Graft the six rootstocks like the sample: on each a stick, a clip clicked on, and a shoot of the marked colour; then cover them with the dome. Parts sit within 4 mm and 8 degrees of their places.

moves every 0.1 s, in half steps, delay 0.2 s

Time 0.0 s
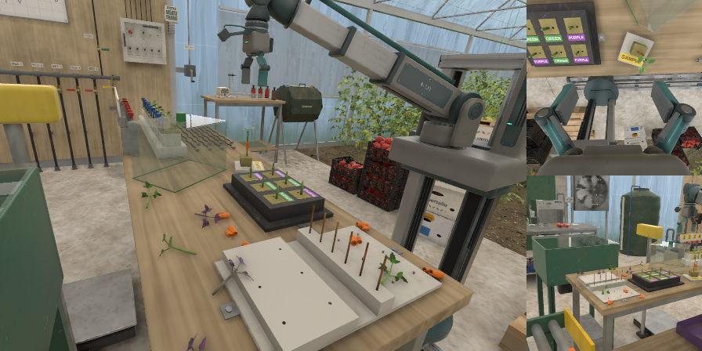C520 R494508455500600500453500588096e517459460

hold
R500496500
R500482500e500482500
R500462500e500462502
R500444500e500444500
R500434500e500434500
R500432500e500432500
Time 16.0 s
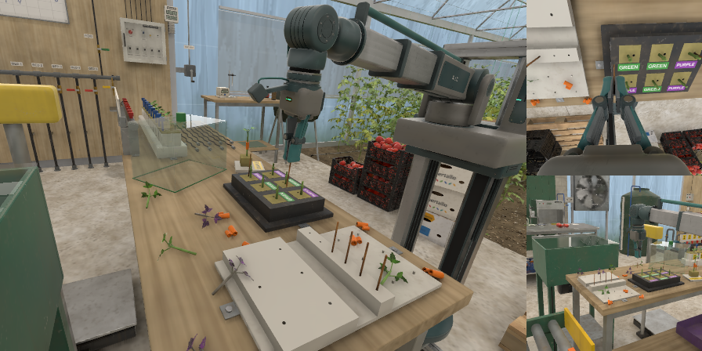C520 R515537391496600507452492587002e537482404

R470510657498504500500
R489520652495502495500
R511534636489502493500
R525542618487500490500
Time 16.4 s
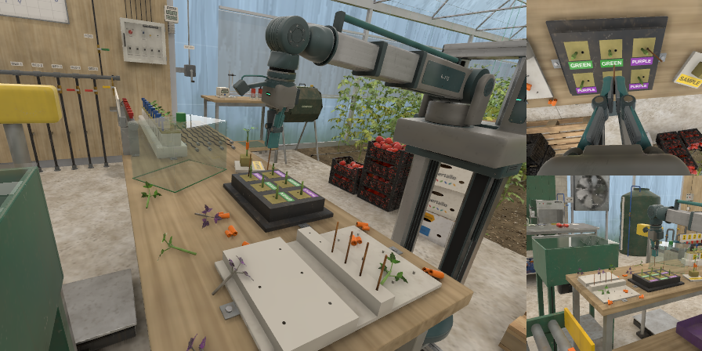C520 R508537416495600507453492588002e532483427

R524534580
R515520542495500495500
hold
hold
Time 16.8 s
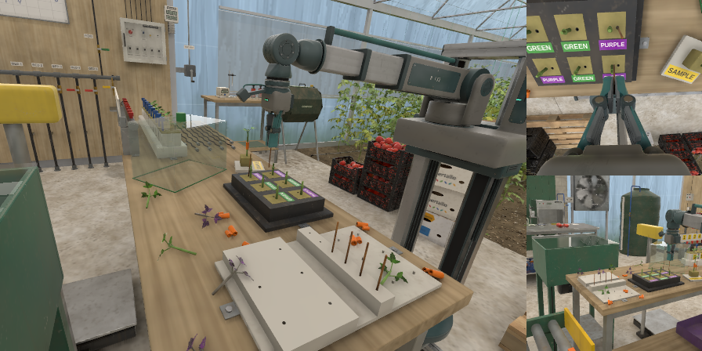C520 R510543434500600500453499588002e534488443

hold
hold
R500502500
R500506500
R500510500500500498500
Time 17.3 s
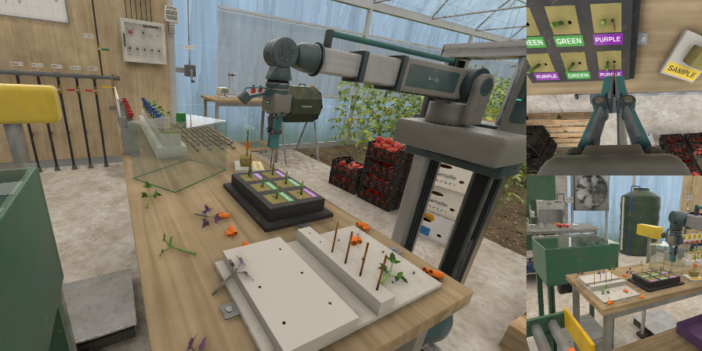C520 R511544435500600500453500588002e534488443

R500514500
R500514500502500498500
R500514500
R500514500
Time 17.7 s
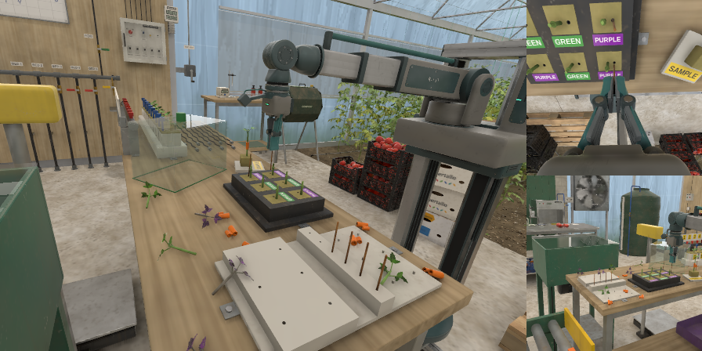C520 R511545435501600500453500588002e534489443

R500514500
R500514500
R500514500
R500514500
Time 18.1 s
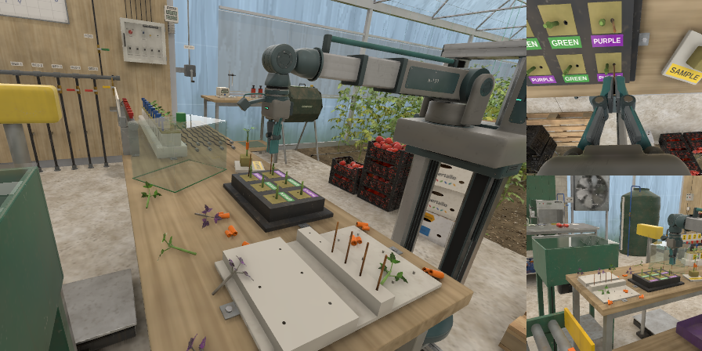C520 R511548435501600501453500588002e533492443

R500514500
R500514500
R500514500
R500514500
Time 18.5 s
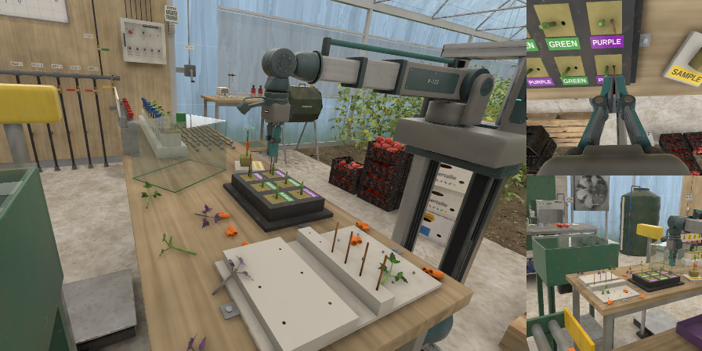C520 R511550435501600501453500588002e533494443

R500514500
R500512500
hold
hold
